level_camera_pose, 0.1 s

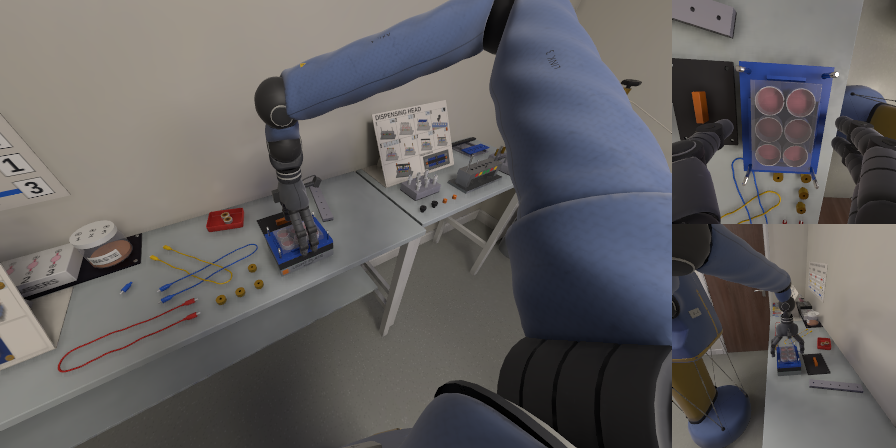R -114 494 528, 1 100 0, 49 0 -87, 134, tips 0 -79 177, 15 77 178, -15 78 178. Base. Camera 591, 0 66 75, 100 0 0
R472623382501600500549500413134t500500500i500500500m500500500 B500500500

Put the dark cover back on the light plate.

R471620382501600500549499413129t500504500i500496500m500495500
